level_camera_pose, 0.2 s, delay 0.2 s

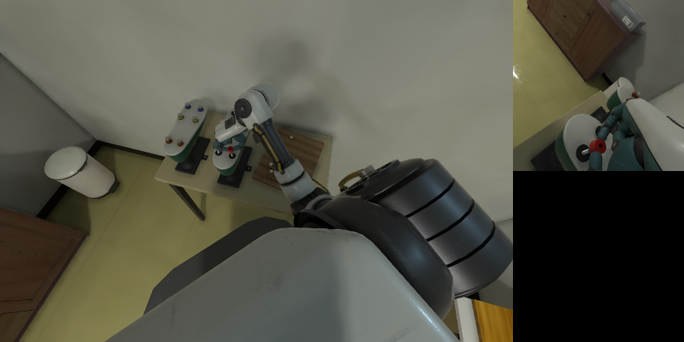R -87 573 393, 0 100 0, -99 0 -10, 7, tips 18 31 107, 18 61 108, 6 45 63, -10 42 56, -22 42 51. Base. Head -33 61. Camera 785, 0 88 48, 100 0 0
R478643348500600500401500490007t500500500i500500500m500500500r500500500l500500500 B500500500 E500500

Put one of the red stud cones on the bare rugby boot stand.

R479647348500600500400500490000t500505497i501493497l501499500
